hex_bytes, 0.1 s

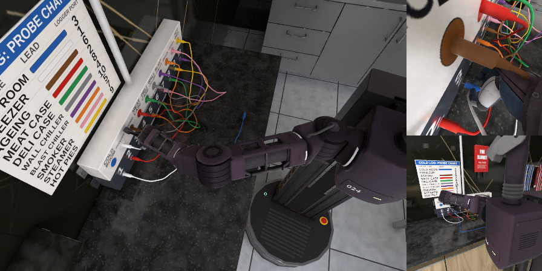R -248 852 448, -47 87 -15, 33 33 89, 2, tips 13 28 90, 15 47 92, 6 38 53, -9 36 47, -19 35 43. Base. Camera 903, -3 87 50, 100 3 0

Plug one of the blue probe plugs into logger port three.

8087FE80C800800800FFF80881D7F480A7E97F1800800800800800800800800800800800800
